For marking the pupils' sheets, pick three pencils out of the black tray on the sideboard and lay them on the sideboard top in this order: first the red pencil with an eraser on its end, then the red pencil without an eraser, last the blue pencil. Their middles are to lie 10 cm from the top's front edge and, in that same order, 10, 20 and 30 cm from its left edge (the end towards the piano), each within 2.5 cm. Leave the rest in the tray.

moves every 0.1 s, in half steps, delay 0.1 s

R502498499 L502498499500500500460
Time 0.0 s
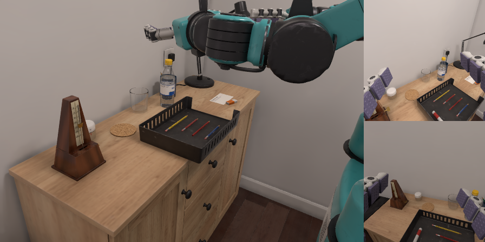C528 R552529479401507513514529595116e652479386 L498527421465507593590475536116e608474332

L504506509496502502460
L508520523493508503460
L512540547485514505460
L516562567476520506460
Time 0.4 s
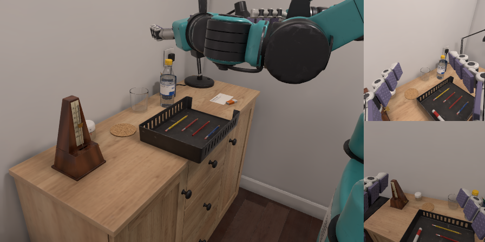C528 R552529479401507513514529595116e652478386 L499530423467509594591477534075e606474332

L521574583471524508460
L524582588469528509465
L524584590467528510500
L522584589466528508500
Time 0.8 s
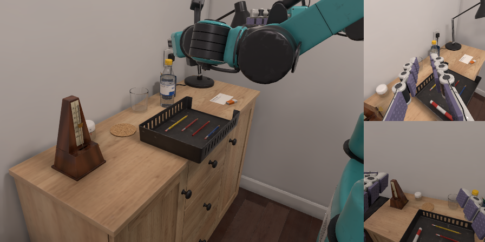C528 R552530479401507513514529594116e652479386 L503545440482526595597488521023e590474339

L522584589466528508500
L522582589466528508500
L524584588467528510500
L524582588467528510500
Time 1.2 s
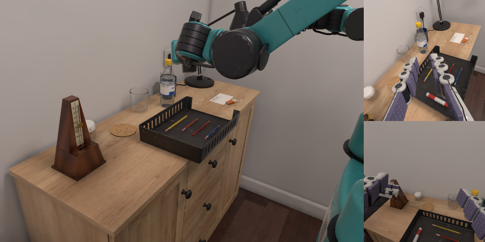C528 R552530479401507513514529594116e652479386 L506559455495542591600495508023e580475347

L524584588467528510500
L521584587467526510500
R501496497 L523584586469526509500
L522584584469526509500
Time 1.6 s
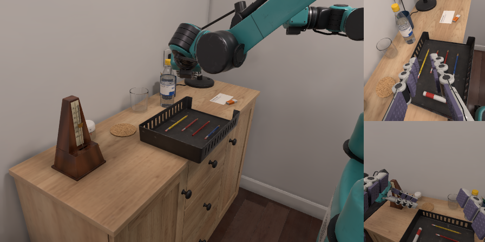C528 R552530479401507513514529594116e652479386 L509575471506559581600501491023e569481360

L521586583469528509500
L520588581467528510500
L518590580467528510500
L519592577467526510500
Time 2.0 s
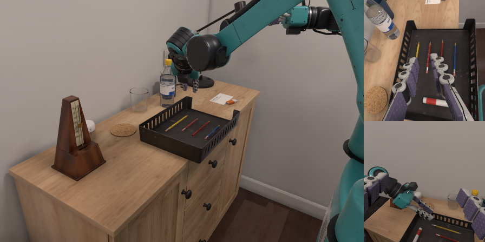C528 R552529479401507513514529594116e652479385 L513594488516576563596504471023e560493379

L517594573469526509500
L517598569469526509500
L515596559471524508500
L513590549475522509500
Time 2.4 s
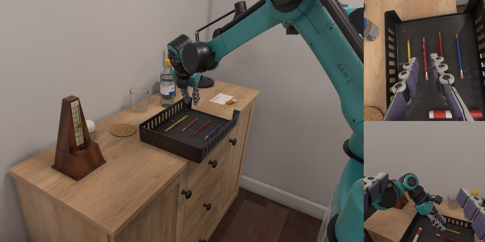C528 R552529479401507513514530594116e652479385 L516610500520586546590502457023e556505392

L509576535483516505500
L506558524
L503534512
hold
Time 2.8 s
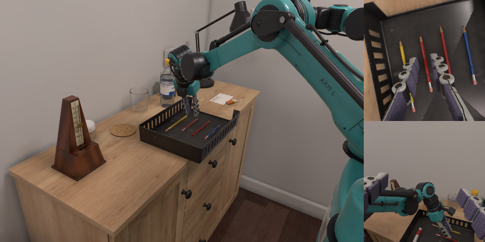C528 R552530480401507513514530594116e652479385 L517623507521591535586500449023e554521403

hold
L501496497
hold
hold
hold
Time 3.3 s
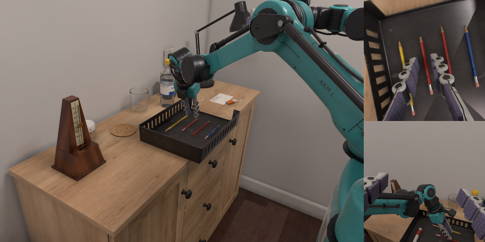C528 R552529480401507513514530594116e652479385 L518625507521591536586500449023e554523404

hold
L500494496
L500492496
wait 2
L501496497
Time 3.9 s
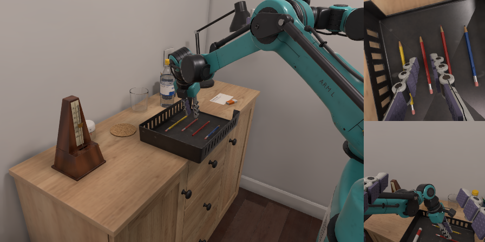C528 R552529480401507513514530594116e652479385 L518624507521591536586500449023e554522403

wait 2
L501500497
L501504497
L499508498
L498510496
L498510496
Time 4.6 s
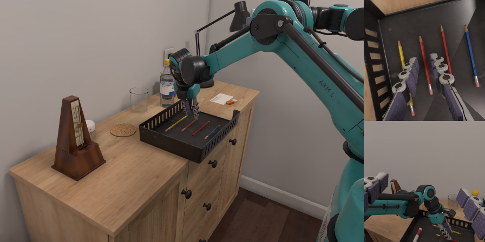C528 R552529480401507513514530594116e652479385 L517626507521591536586500449023e554523404

L500510496
L501510497
L501510497
L499510498
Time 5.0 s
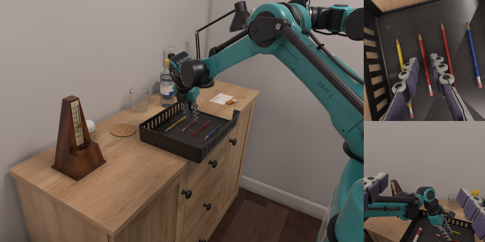C528 R552529479401507513514530594116e652479385 L517628507521591536586500449023e553524404

L499510498
L498510496
L501510497
L501510497
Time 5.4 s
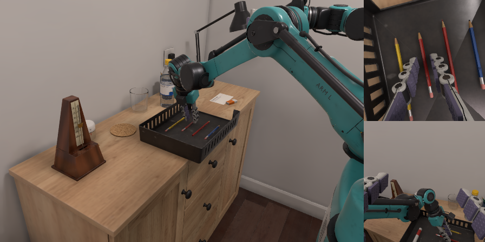C528 R552529480401507513514530594116e652479385 L517631507521591536586500449023e553526405

L501510497
L501510497
L501510497
L501508497
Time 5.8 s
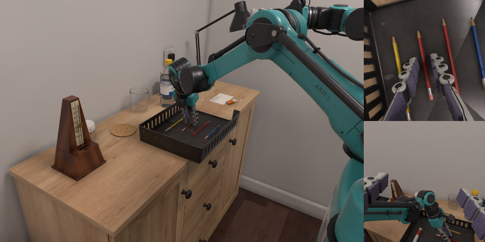C528 R552529480401507513514530594116e652479385 L517633507521591536586500449023e552528406

L501508497
L499510498
L501496497
hold
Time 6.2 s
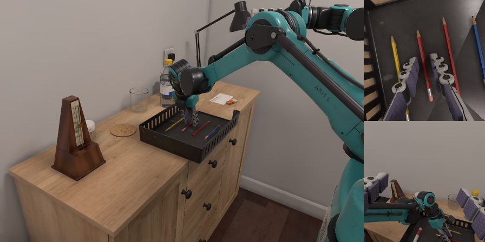C528 R553529479401507513514529595116e652479385 L517634507521591536586500449023e552528406

hold
hold
hold
hold
L499496498500500500477
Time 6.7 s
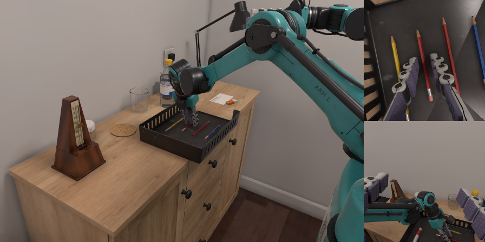C528 R552529479401507513514530594116e652479385 L517634507521591536586500449023e552528406

hold
hold
hold
hold
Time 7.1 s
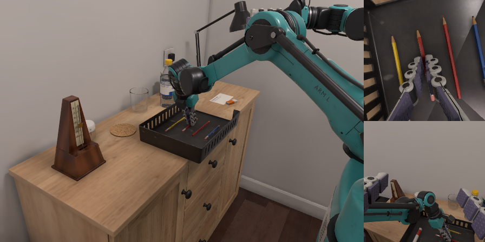C528 R552529479401507513514530594116e652479385 L517634507521591536586500449006e552528406

hold
L501490497
L501472497
L501446497
L501418497
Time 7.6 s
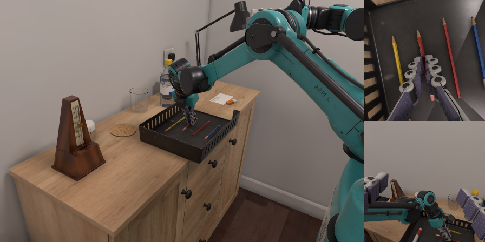C528 R552530480401507513514530594116e652479385 L517633507521591536586500449006e552527405

L501404497
L501408497
L501430497
L501458497
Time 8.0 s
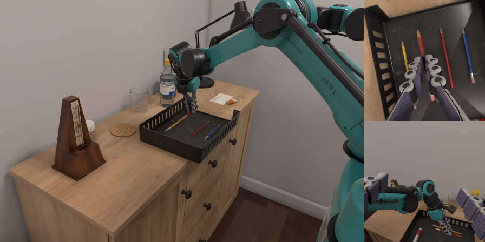C528 R552529479401507513514530594116e652479385 L517618507521591535586500449006e555519402

hold
hold
hold
L490496478500494500500
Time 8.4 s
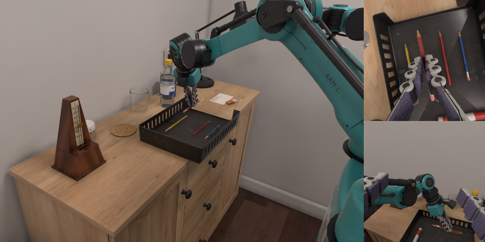C528 R552529480401507513514530594116e652479385 L517613507521591536586500449006e555516401

L478496455500486500500
L460496424500478500500
L447494401500470500500
L439494387498466501500
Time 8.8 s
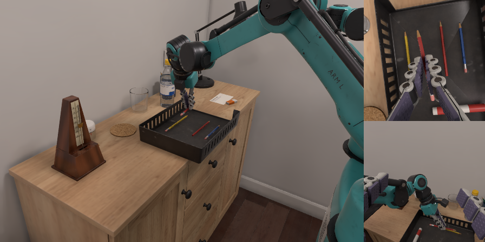C528 R552529479401507513514530594116e652479385 L511613496517591538592500460006e554509394

L439494381498464501500
L437494381498464501500
L437494381498464501500
L437494381498464501500
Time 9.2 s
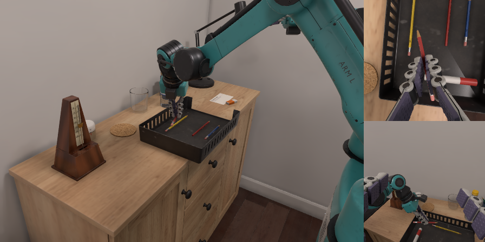C528 R552529479401507513514530595116e652479386 L501612477509591541598500479006e553502386

L437494381498464501500
L437494381500464500500
L437494381500464500500
L439496381498464501500
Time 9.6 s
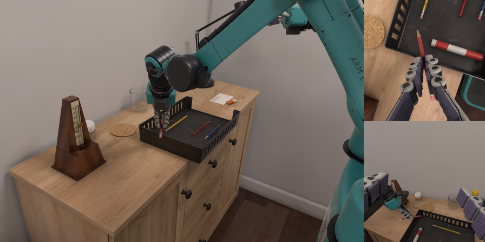C528 R552529479401507513514530595116e652479386 L489612456499591542600500501006e552496376

L439496381498464501500
L439498382498464501500
L438502383500464500500
L438512383498464501500
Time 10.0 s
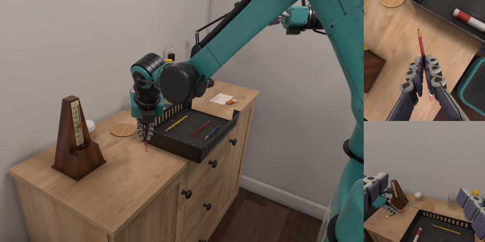C528 R552529479401507513514529595116e652479386 L478612435490591540597500524006e551492367

L438522385498464501500
L444536393498464501500
L452550405500466500500
L463562427498472501500
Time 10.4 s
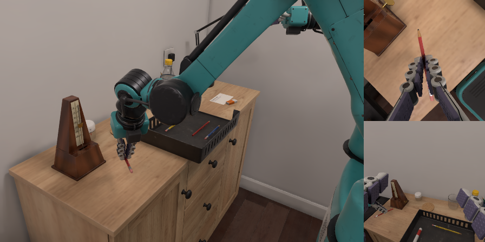C528 R552529479401507513514529595116e652479386 L466618413481591537588500547006e545493359

L472566447498480501500
L483562466497488499500
L491556480
L498544490
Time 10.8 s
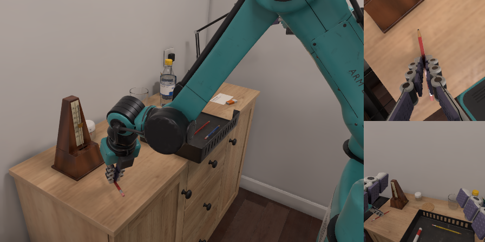C528 R552529479401507513514529595116e652479386 L462630406477591534583500555006e537500360

L500530496
L501514497
L502504499
hold
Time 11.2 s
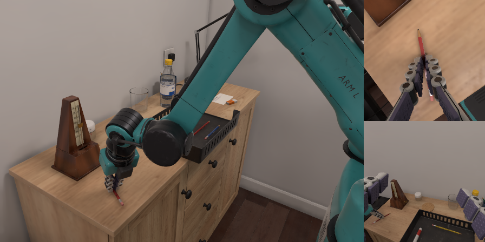C528 R552529479401507513514529595116e652479386 L462635405478591534583500555006e534503360

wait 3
L503498501
hold
L503498501
hold
hold
L503498501500500500517
hold
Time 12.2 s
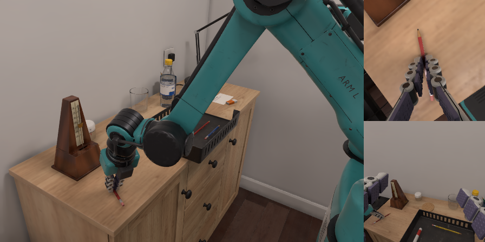C528 R552529479401507513514529595116e652479386 L462635405477591534583500555006e534503361

hold
hold
L502484499
L503464501
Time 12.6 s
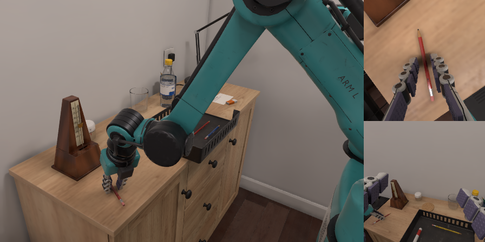C528 R552529479401507513514529595116e652479386 L462635405478591534583500555023e534503361

L509436511501506502500
L521412528501516502500
L538408551500524500500
L554418572500530500500
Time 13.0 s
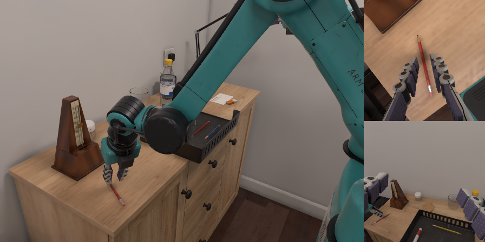C528 R552529479401507513514529595116e652479386 L463626407478591535585500552023e540497359

L564438590500532500500
L569456601500534500500
L572472604500534500500
L575484605500532500500
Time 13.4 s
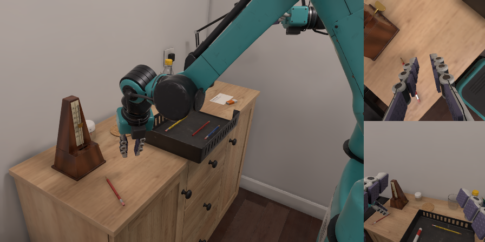C528 R552529479401507513514529594116e652479386 L475613424487592538595500532023e551490363

L575490605500532500500
L575494607502532499500
L575496607502534499500
L575498605502534499500
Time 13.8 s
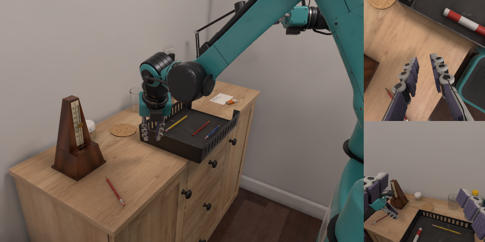C528 R552529479401507513514529594116e652479386 L488612444494592539599500513023e554492370

L575498605500532500500
L575496605500532500500
L575496605500532500500
L575498605502534499500
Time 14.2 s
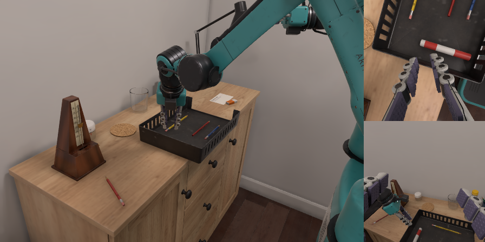C528 R552529479401507513514529594116e652479385 L500612461501592539600501495023e556494377

L574500603502534499500
L574502603502532499500
L574508603500532500500
L574516603500532500500
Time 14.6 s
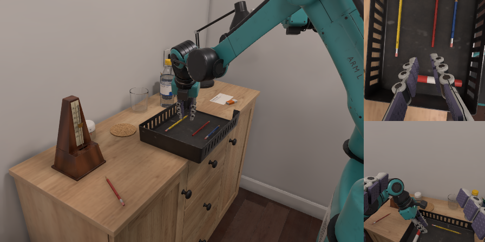C528 R552529479401507513514529594116e652479385 L515613482511592537596500472023e559501389

L568528595502532499500
L557542580502528499500
L542550556502522499500
L524548531502514499500
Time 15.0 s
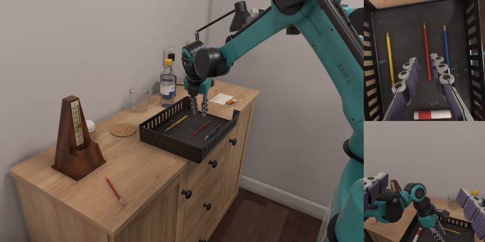C528 R552529480401507513514530594116e652479385 L526619499518592534589500455023e560511399

L512534512502508499500
hold
hold
L501498497
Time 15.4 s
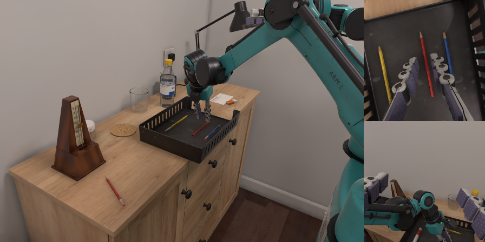C528 R552529479401507513514530594116e652479385 L529625502520592534587500450023e559515402

hold
hold
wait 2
L498494496
L498494495
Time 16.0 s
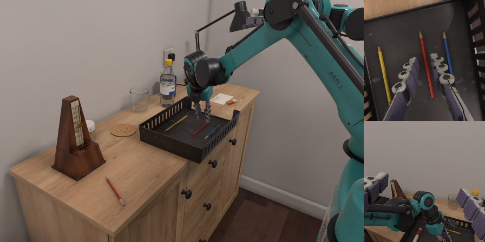C528 R552529480401507513514530594116e652479385 L529626502520592534587500450023e559515402

hold
hold
hold
L502512499
L502526499
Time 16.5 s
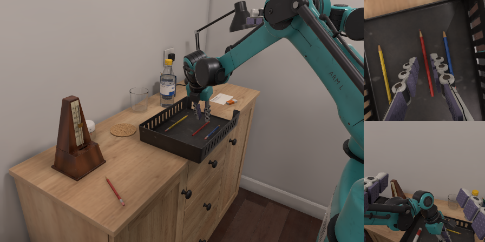C528 R552529479401507513514530594116e652479385 L528625502520592534587500450023e559515402

L502536499
L501534497
L501528497
L501520497
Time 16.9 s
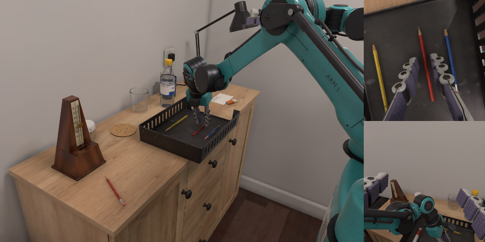C528 R552530480401507513514530594116e652479385 L528631502520592534587500450023e558518404

hold
hold
hold
L501498497500500500490
L501498497500500500490
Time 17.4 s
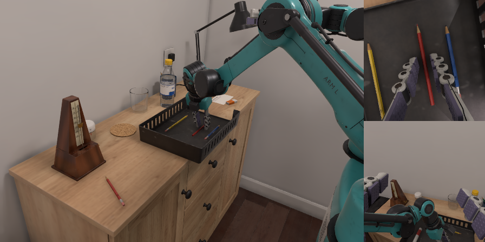C528 R552529479401507513514530594116e652479385 L529634502520592534587500450023e558520404

L501498497500500500490
L499496498500500500486
hold
L501496497
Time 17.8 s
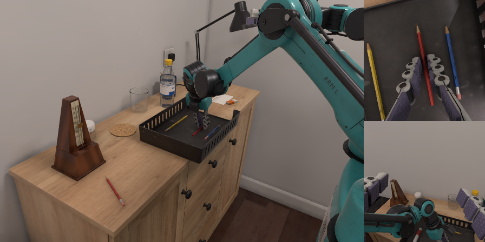C528 R552529479401507513514530594116e652479385 L529634502520592534587500450013e558520405

hold
hold
L501494497
L499478498
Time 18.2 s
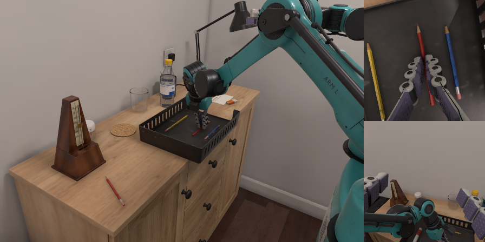C528 R552529479401507513514530594116e652479385 L529634502520592534587500450006e558520404

L499456498
L501426497
L501404497
L501404497
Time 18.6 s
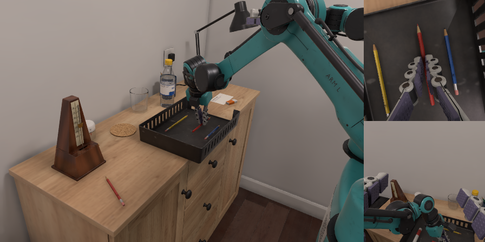C528 R552529480401507513514530594116e652479385 L528626502520592534587500450006e560514401

L501420497
L502452499
L502476499
hold
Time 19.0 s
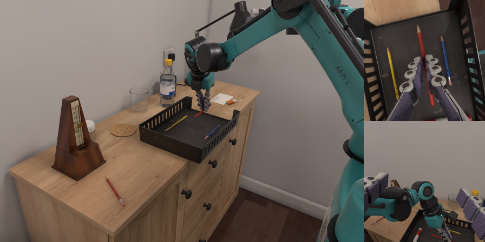C528 R552529479401507513514530594116e652479386 L529614502520592534587500450006e561509398

hold
hold
L486496478500492500500
L470496456500484500500
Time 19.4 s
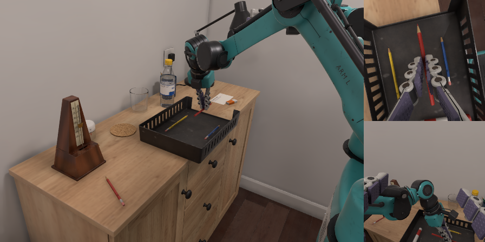C528 R552529480401507513514530594116e652479385 L529613502520592534587500450006e561509398

L449494429500472500500
L437494407500464500500
L427494394498458501500
L423494390498454501500
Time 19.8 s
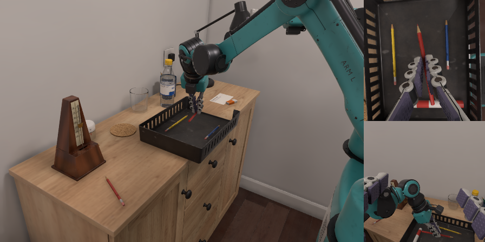C528 R552529479401507513514530595116e652479386 L519613489513592537594500467006e560503392

L423494390498454501500
L423492390500454500500
L423492390498456501500
L423494390498456501500
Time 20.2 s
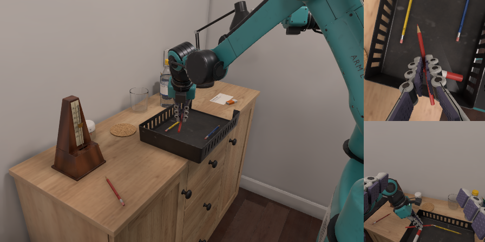C528 R552529479401507513514530594116e652479386 L505612470502592539600500495006e558496382

L424498392498454501500
L423502390498454501500
L424512392498454501500
L425520393499456503500
